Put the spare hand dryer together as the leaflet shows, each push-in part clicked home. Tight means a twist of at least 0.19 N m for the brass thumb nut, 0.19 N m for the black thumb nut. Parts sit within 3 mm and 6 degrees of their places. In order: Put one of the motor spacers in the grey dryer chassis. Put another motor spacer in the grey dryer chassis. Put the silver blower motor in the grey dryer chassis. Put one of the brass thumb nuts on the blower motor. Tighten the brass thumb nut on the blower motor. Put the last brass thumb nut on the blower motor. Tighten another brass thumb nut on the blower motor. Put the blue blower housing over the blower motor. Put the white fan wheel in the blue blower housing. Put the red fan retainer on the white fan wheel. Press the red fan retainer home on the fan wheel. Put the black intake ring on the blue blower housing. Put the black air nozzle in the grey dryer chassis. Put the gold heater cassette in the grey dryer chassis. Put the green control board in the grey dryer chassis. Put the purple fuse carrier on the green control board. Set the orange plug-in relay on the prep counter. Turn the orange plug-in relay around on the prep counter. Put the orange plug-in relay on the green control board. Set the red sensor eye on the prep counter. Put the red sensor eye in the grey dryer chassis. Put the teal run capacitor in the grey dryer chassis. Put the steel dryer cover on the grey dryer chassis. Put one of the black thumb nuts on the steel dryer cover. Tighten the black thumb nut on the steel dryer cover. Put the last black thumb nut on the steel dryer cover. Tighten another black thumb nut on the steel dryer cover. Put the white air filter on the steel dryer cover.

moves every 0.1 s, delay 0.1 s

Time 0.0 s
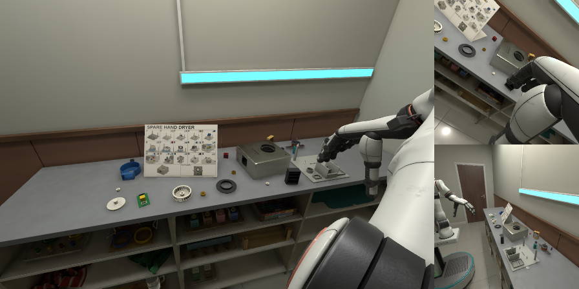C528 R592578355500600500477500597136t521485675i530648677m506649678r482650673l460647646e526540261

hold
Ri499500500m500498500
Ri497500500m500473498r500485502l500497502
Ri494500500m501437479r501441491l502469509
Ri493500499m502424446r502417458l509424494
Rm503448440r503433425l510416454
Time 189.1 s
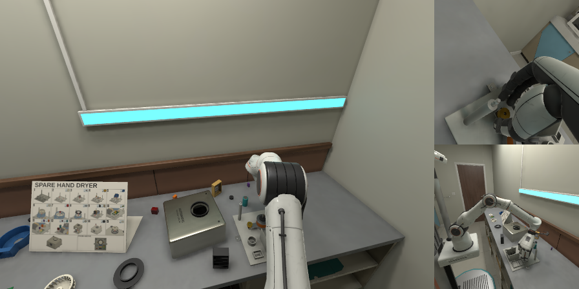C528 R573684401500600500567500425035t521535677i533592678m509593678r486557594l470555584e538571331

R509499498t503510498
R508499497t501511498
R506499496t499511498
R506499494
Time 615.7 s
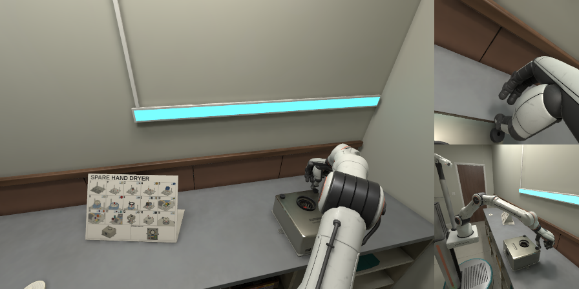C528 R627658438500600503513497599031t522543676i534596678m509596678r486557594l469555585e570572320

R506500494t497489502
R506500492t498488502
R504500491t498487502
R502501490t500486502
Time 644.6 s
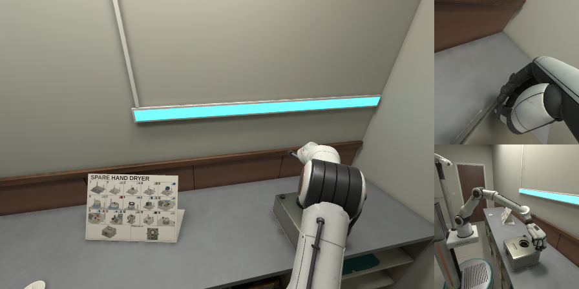C528 R626658427504600502590496544015t527552675i535587678m509590678r486557589l470556581e555561317

R499500499t498496500i499501500l500500502
Rt501502500m500499500r500500503
Rr500500502
R499499498500499500500
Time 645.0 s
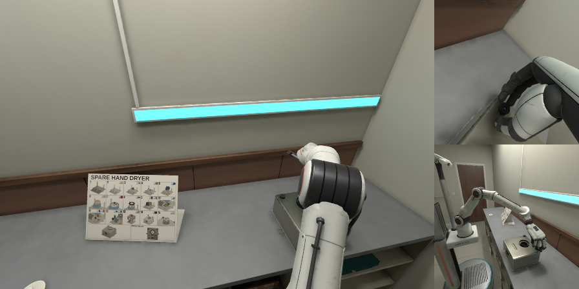C528 R625659427503600502590496543030t520540677i534591678m509592678r486557592l470556585e555562318

R499499498500494500500
R500499499500488500500
R500499498500484501500m500499500
R500499498500483501500
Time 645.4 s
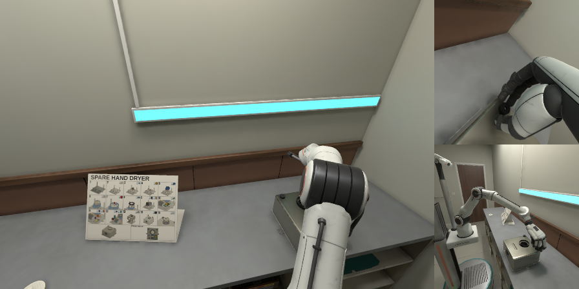C528 R625659427503600501584497554027t521542677i534591678m509591678r486557593l470556585e556560315

R500498498501482500500
R500498498501482500500
R500499498501483501500
R500498498501484501500
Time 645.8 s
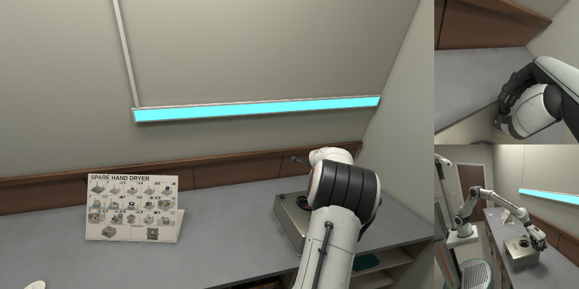C528 R625659426503600502568497573027t521542677i534591678m509591678r486557593l470556585e558559313

R500498498501484500500
R501498498501484500500
R500499499501484501500
R500499499500484501500
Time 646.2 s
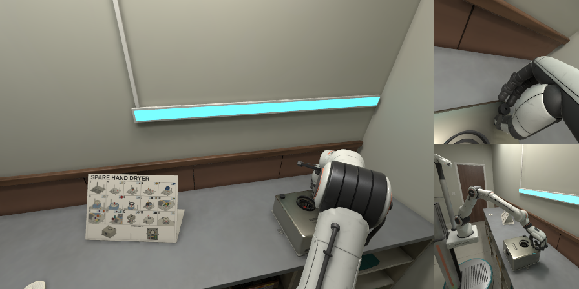C528 R625659426502600502548497588027t521542677i534591678m509591678r486557593l470556585e561559311

R500499498500483501500
R500498499501483501500
R500498499502485501500
R499499499501488501500
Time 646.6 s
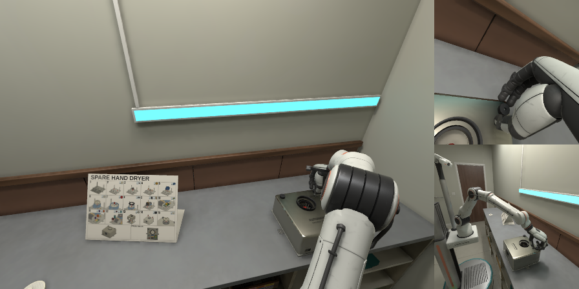C528 R626659426501600503524497597027t521542677i534591678m509591678r486557593l470556585e565562312

R499499498500493501500
hold
R499499499501500500500
hold
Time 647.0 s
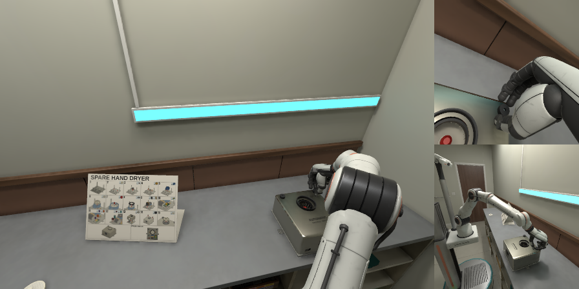C528 R626659426500600503513497599027t522542677i534591678m509591678r486557593l470556585e567563312

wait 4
R499500498
hold
hold
hold
R500499499
R501499499
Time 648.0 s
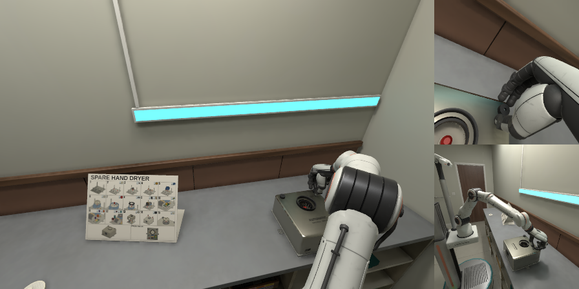C528 R626659426501600504513496599026t522543677i534591678m509591678r486557593l470556585e567563312

R501499499500500500500
hold
hold
Rt499502500i500498500m500497500
Rt500505500i500495500m500495500
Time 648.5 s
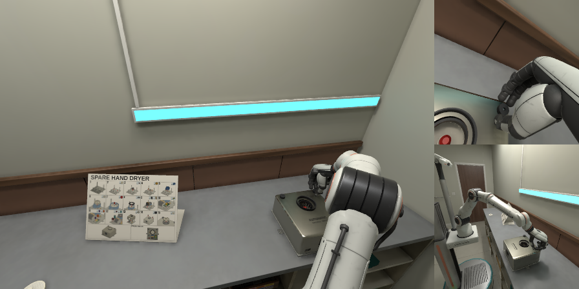C528 R626659426500600504513496599026t522543677i534591678m509590678r486557593l470556585e567563312

Rm500495500
Rt500501500i500495500m500495500
Ri500495500m500498500
Ri500495500m500500499
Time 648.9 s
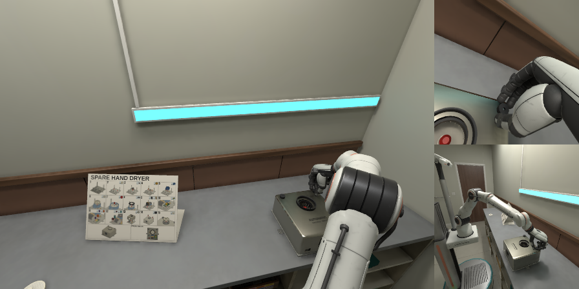C528 R626659426500600504513496599019t521545677i534585678m509585679r486557593l470556585e567563312

Rt500509498i499497499m500495498
R499499499t502525492i498491496m499488495r500501497l501500497
Rt503534488i497486494m499484493r500500496
Rt503532488r500500496l501501496
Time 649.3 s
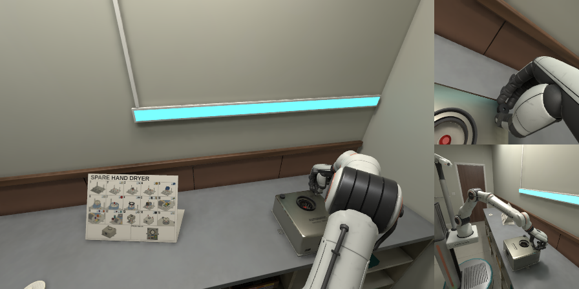C528 R626659426500600504513496599015t521546677i534582678m509584678r486558592l470556583e567563312

R499498500500500500500t504535486i497485494m499483492r500500496l501501496
Rt504539484i496483493m499481491r500500496
Rt505542481i496481492m499479490r499501496l500501497
R499498500500501500500r499501496l500501497
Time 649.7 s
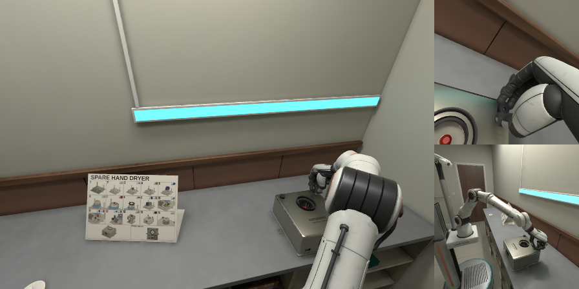C528 R626659426500600503513497599014t521547676i534582677m509584678r486557586l470557578e567563312

R499498500500506500500r500501496l500501497
R499498500501512500500t505542482r500501496l500501497
R498498499500515499500
R498498500500517499500i496482493r499502498l500501497
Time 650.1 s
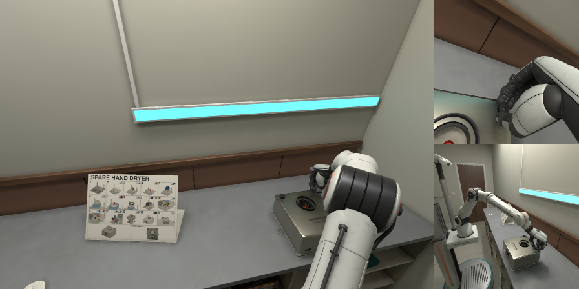C528 R626659426500600503525497597014t520548676i534582677m510585678r486559581l469559574e566562312

R499498500500515500500
R499498500500512500500
R500498500500507499500t511542482m497476488r500501499
hold
